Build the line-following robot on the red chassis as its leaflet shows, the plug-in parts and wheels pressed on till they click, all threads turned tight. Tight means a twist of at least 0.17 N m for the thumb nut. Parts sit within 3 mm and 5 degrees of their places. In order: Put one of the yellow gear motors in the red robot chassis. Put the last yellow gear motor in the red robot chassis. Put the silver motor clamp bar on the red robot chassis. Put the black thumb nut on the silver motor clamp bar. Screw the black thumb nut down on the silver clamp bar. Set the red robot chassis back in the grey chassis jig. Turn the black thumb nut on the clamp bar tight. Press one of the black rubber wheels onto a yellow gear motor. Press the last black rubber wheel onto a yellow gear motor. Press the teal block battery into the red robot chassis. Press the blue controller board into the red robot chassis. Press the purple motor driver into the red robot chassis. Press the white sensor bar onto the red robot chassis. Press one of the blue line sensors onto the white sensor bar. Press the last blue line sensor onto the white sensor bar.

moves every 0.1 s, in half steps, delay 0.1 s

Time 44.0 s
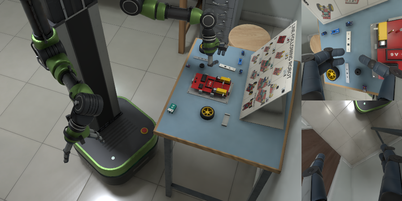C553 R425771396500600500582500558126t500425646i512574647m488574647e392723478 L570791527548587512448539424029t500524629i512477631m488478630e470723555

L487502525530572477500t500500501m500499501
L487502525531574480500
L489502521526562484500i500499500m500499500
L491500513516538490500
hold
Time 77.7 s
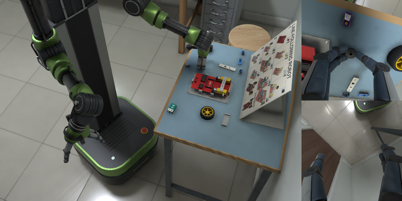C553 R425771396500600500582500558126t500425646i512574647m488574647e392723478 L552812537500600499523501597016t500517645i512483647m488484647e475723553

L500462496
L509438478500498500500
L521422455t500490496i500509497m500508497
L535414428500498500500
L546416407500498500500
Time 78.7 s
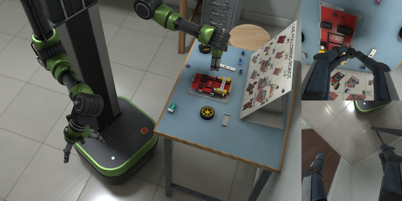C553 R425771396500600500582500558126t500425646i512574647m488574647e392723478 L565789512501600500520500598016t500516645i512483647m488484647e490721542

L536518422
L521534455
L508536480
L501526494
hold
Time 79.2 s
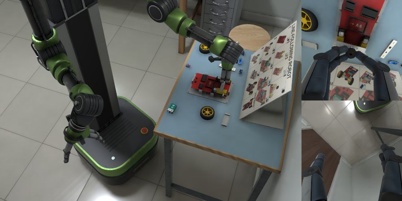C553 R425771396500600500582500558126t500425646i512574647m488574647e392723478 L573792496500600499519501598016t500516645i512483647m488484647e503715531

hold
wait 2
L501500503
L500504504497500501500
L499508506
L497510505497500501500
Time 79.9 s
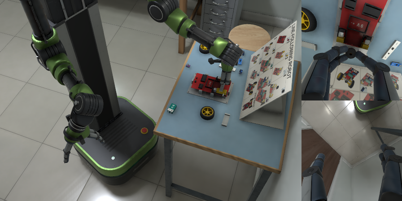C553 R425771396500600500582500558126t500425646i512574647m488574647e392723478 L573794496500600498519502598016t500516645i512483647m488484647e503715530

L497510505
L498508504
L499508502
L499508502
L499508502
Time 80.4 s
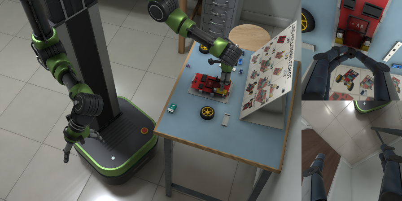C553 R425771396500600500582500558126t500425646i512574647m488574647e392723478 L573796497499600497519503598016t500516645i512483647m488484647e503715531

hold
hold
L499500502
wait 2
L499500502503516499500
L499500502505538498500t500492497m500508497
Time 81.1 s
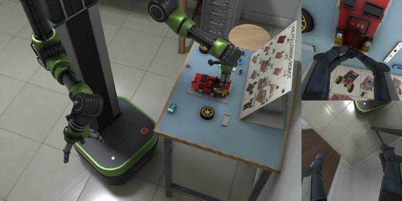C553 R425771396500600500582500558126t500425646i512574647m488574647e392723478 L573797497500600497519503598016t500516645i512483647m488484647e503715530

L499500502504568497500
L499500502502594496500
L499500502501610498500
L499500502501618498500i500508497
L499498502501622498500m500507497
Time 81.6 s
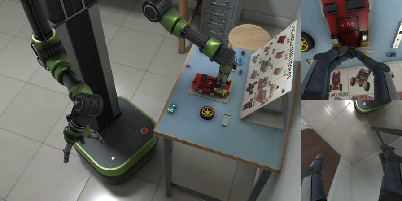C553 R425771396500600500582500558126t500425646i512574647m488574647e392723478 L573797496500600499562501578016t500517645i512483647m488485646e496718535

L499498502501622498500t500492498m500507498
L499498502499622497500
L498498504499620497500
L500500504497606496500
L501500503497588496500
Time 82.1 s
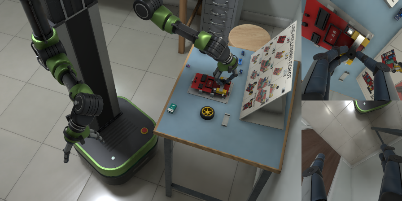C553 R425771396500600500582500558126t500425646i512574647m488574647e392723478 L572797496498600500600502503016t500517646i512484646m488485646e486722544

L503498504497556496500
hold
hold
L501500503500504500500
hold
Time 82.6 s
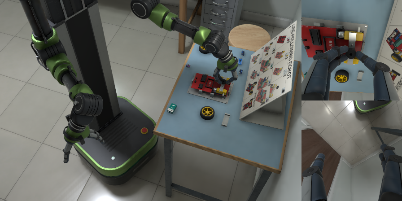C553 R425771396500600500582500558126t500425646i512574647m488574647e392723478 L573797496500600500593500464016t500517646i512484646m488485647e484722547

hold
hold
L501500503500496500500t500496499i500504499m500503499
L501500503500490500500t500499500i500501500m500501500
L500500504500472500500t500502500i500499500m500499500
L500500504500450500500t500503500i500497500m500498500
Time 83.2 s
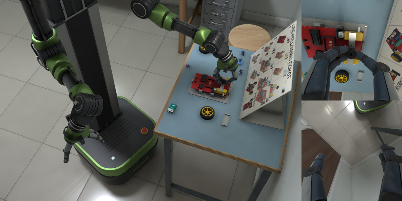C553 R425771396500600500582500558126t500425646i512574647m488574647e392723478 L573797496500600500594500465017t500517646i512483647m488484647e484722547

L498500504500420500500t500504500i500496500m500496500
L499498502500394500500
L501498503500380500500t500502500i500498500m500497500
L502496501501372498500
L502496501501372498500
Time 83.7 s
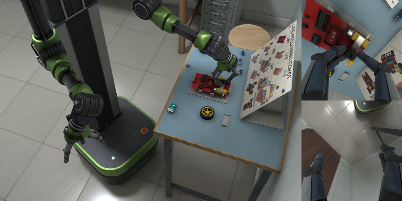C553 R425771396500600500582500558126t500425646i512574647m488574647e392723478 L572797497499600499598501520026t500522646i512479647m488480647e487721543

L500496500501370498500
L499496502502370501500
L499496502502370501500
L498496504501372503500
L496496503501372503500
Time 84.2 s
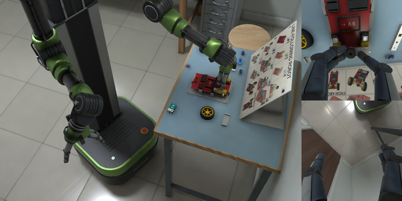C553 R425771396500600500582500558126t500425646i512574647m488574647e392723478 L573797497501600499542501591027t500522646i512479647m488479647e500716532

L496496503501372503500
L497496501501374503500
L496496503501388503500
L496496503501408503500
L496498503501440503500
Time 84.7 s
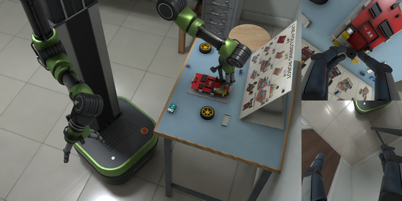C553 R425771396500600500582500558126t500425646i512574647m488574647e392723478 L572797496501600499455501589027t500522646i512479647m488479647e513709526

hold
L499498502
hold
hold
hold
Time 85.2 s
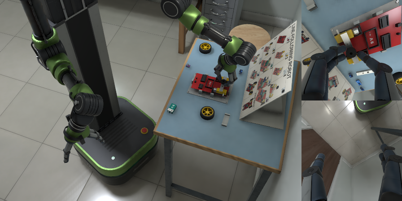C553 R425771396500600500582500558126t500425646i512574647m488574647e392723478 L572797497500600500433500574027t500522646i512479647m488479647e517707526

L497498501498504499500t500494500i500505500m500506500
L497498501498510499500
L497498501500528500500t500494500i500505500m500506500
L500498500500550500500t500499500i500501500m500506500
L500500500500580500500m500506499
L499500502501604498500t500495498i500503499m500502499
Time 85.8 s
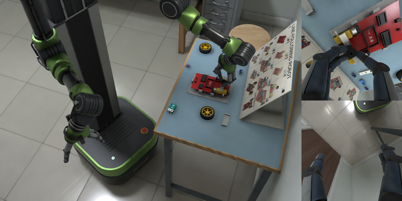C553 R425771396500600500582500558126t500425646i512574647m488574647e392723478 L572797497500600499444500583018t500518647i512482647m488485647e515708526

L497500501501620498500t500491497i500506498m500502499
L498498504501626498500t500488495i500509497m500503498
L498498504501628498500t500489496i500510497
L498498504501628498500m500504498
L498500504501628498500t500491497
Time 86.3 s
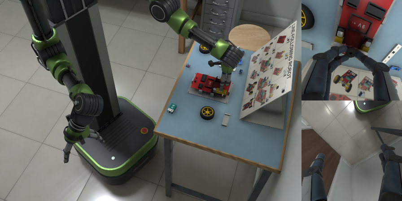C553 R425771396500600500582500558126t500425646i512574647m488574647e392723478 L573797496499600499522501597015t500516645i512481647m488487646e503715530

L498500504501628498500
L496500503499630497500
L496500503499630497500
L498500504499628497500
L497500505499626497500
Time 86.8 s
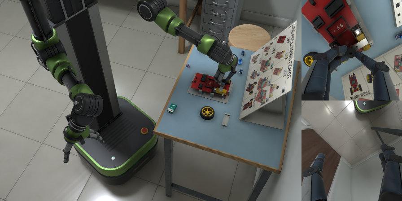C553 R425771396500600500582500558126t500425646i512574647m488574647e392723478 L573797496498600500592502540015t500516645i512481647m488487646e490720540

L499500506497612496500
L499500506497592496500
L502502505497558496500
hold
L500502504498510499500
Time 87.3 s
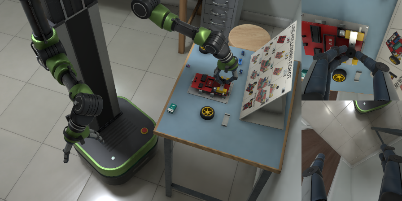C553 R425771396500600500582500558126t500425646i512574647m488574647e392723478 L573797496500600500595500468015t500516645i512482647m488487646e484722546

hold
hold
Lt500492497i500511496m500504499
L499500502500500500500
hold
hold
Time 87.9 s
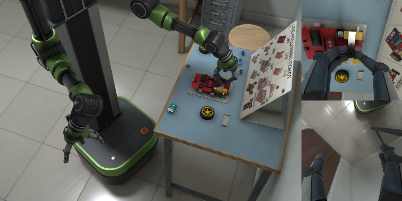C553 R425771396500600500582500558126t500425646i512574647m488574647e392723478 L573796496501600500593499463015t500516645i512482647m488487646e484722547

L501500503
L499500502500500500500
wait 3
L500500504497496501500t500494498i500508497m500503499
L500502504497488501500t500498500i500502500m500501500
L500504504498470504500t500501500i500499500m500499500
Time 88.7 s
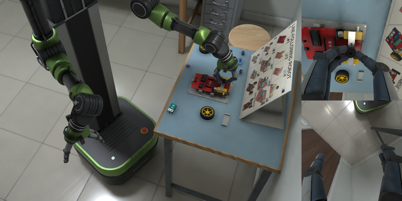C553 R425771396500600500582500558126t500425646i512574647m488574647e392723478 L573796496501600500593499462015t500516645i512482647m488487646e484722547

L500504504499448502500t500502500i500498500m500498500
L500502504499418502500t500503500i500497500m500497500
L498502504499394502500t500504500i500496500m500496500
L499498502500380500500t500503499i500498500m500496500
L502496501501374498500
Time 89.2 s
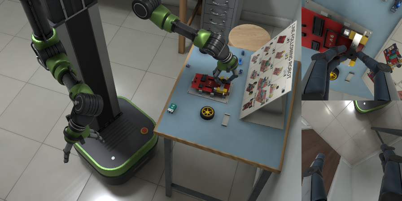C553 R425771396500600500582500558126t500425646i512574647m488574647e392723478 L572797497499600500600501503023t500520646i512478647m488483646e486722544

L502496501501372498500
L499496502501370498500t500501500m500499500
L499496502502370501500m500499500
L499496502502370501500
L499496502501370503500
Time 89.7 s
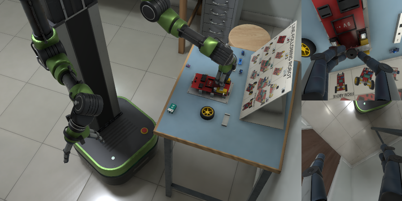C553 R425771396500600500582500558126t500425646i512574647m488574647e392723478 L573797497500600499558501581027t500522645i512477647m488480646e496718535

L499496502501370503500i500501499
L496496503501372503500
L496496503501374503500
L496496503501388503500m500499500
L497496501501408503500
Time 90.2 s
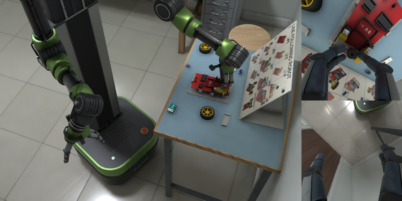C553 R425771396500600500582500558126t500425646i512574647m488574647e392723478 L573797497501600499470501595027t500522645i512479646m488479646e511710527

L496498503501440503500
hold
hold
hold
hold
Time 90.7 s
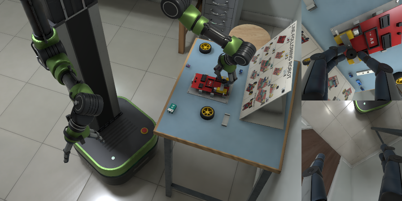C553 R425771396500600500582500558126t500425646i512574647m488574647e392723478 L572797497500600500433500575027t500522645i512479646m488478646e516707526

L498498499498504499500t500497500i500503500m500503500
L500498500498510499500t500496500i500504500m500504500
L499498502500528500500t500496500i500504500m500504500
L499498502500550500500t500496500i500504500m500504500
L497498501500580500500t500496500i500504500m500504500
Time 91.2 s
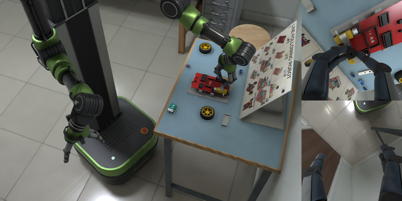C553 R425771396500600500582500558126t500425646i512574647m488574647e392723478 L572797497500600500440500580020t500519645i512482646m488482646e516707526

L499498502500604500500t500501500i500505500m500504500
L499500502501620498500i500499500m500501500
L499500502501626498500t500496499i500502499
L498498504501628498500t500492498i500506498m500503499
L498498504501628498500t500490497i500508497m500505498
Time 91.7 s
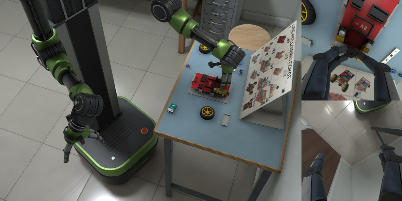C553 R425771396500600500582500558126t500425646i512574647m488574647e392723478 L573797496499600499513501599018t500518645i512482647m488485646e506713528

L498498504501628498500i500508497m500506498
L499500502501628498500i500509497
L499500502499628497500
L498500504499630497500m500506498
L498500504499630497500
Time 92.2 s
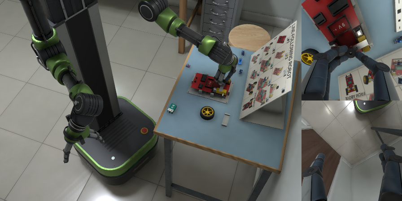C553 R425771396500600500582500558126t500425646i512574647m488574647e392723478 L573797496499600500587501549016t500516645i512482647m488485646e493720538

L498500504499626497500
L500500504497610496500
L500500504497590496500
L500500504497558496500
hold
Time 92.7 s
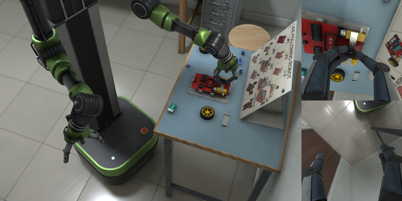C553 R425771396500600500582500558126t500425646i512574647m488574647e392723478 L573797496500600500596500471015t500516645i512483647m488485646e485722546

L501500503498512499500
hold
hold
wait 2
L499500502500500500500
hold
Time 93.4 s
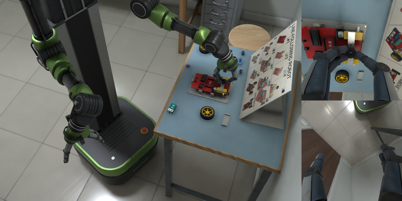C553 R425771396500600500582500558126t500425646i512574647m488574647e392723478 L573797496501600500593499463015t500516645i512482647m488485646e484722547

hold
hold
L500500504499496502500t500496499i500505499m500504499
L500502504498488504500t500499500i500501500m500501500
L500502504498470504500t500501500i500499500m500499500
L500502504499448502500t500502500i500497500m500497500
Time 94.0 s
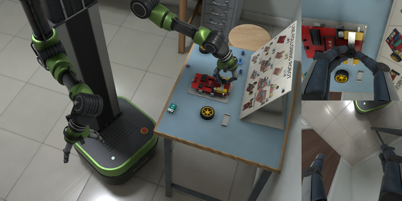C553 R425771396500600500582500558126t500425646i512574647m488574647e392723478 L573797496501600500594500465017t500517645i512482647m488485646e484722547

L500502504499418502500t500504500i500496500m500497500
L500500504500394500500m500497500
L501498503500380500500
L502496501501374498500
L500496500501372498500
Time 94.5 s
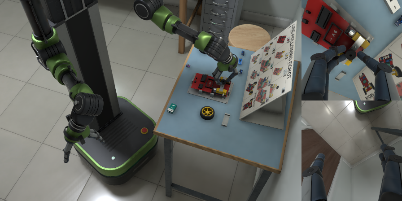C553 R425771396500600500582500558126t500425646i512574647m488574647e392723478 L572797497499600499596501529025t500521645i512478647m488480646e488721543

L500496500501370498500
L499496502503370499500m500499500
L499496502502370501500i500501500
L497496501501370503500t500501500
L497496501501372503500m500499500
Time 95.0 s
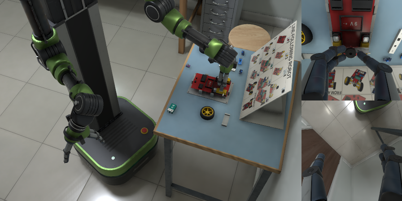C553 R425771396500600500582500558126t500425646i512574647m488574647e392723478 L573797497501600499534501594026t500521645i512478647m488480646e499717532

L496496503501372503500
L496496503501374503500
L496496503501388503500
L496496503501408503500
L498498504499440502500
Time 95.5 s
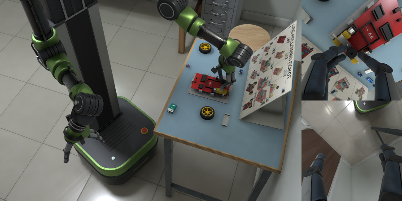C553 R425771396500600500582500558126t500425646i512574647m488574647e392723478 L572797497501600500449501586027t500522646i512479647m488479647e513709526

hold
hold
hold
hold
L498498499500504500500t500496500i500505500m500504500
L498498499500510500500t500495500i500506500m500505500
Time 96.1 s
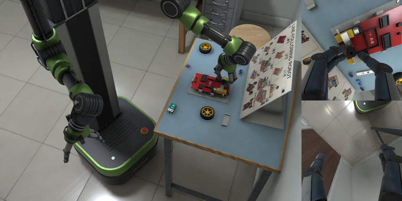C553 R425771396500600500582500558126t500425646i512574647m488574647e392723478 L572797497500600500433500574027t500522646i512479647m488479647e516707526

L497498501500528500500t500495500i500506499
L499498502500550500500t500499500i500506499m500505500
L499498502500580500500i500501499m500505500
L499498502500604500500m500505500
L499500502501620498500m500505500
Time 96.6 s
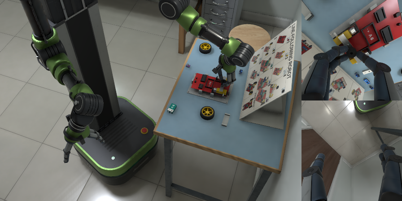C553 R425771396500600500582500558126t500425646i512574647m488574647e392723478 L573797497500600499454501589019t500520646i512483647m488485647e514709526

L498500504501626498500t500497499i500503499m500501499
L496500503501628498500t500494498i500506498m500502499
L496498503501628498500t500491497i500509497m500503498
L496498503501628498500i500510497m500504498
L495500504501628498500m500505498
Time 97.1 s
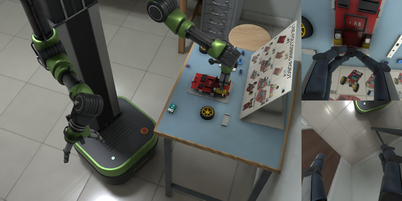C553 R425771396500600500582500558126t500425646i512574647m488574647e392723478 L573797496499600499540501592015t500517645i512482647m488488646e501716532

L497500505501628498500i500510497
L497500505499630497500m500504499
L497502505499630497500
L497502505499626497500
L499502506497612496500
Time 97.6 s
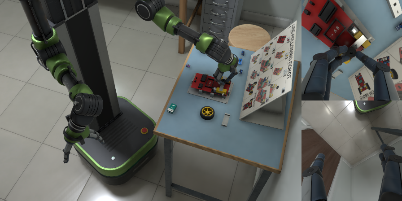C553 R425771396500600500582500558126t500425646i512574647m488574647e392723478 L573797496498600500597502523015t500517645i512482647m488489646e488721542

L502500505497592496500
L502500505497558496500
hold
L502502505498510499500
hold
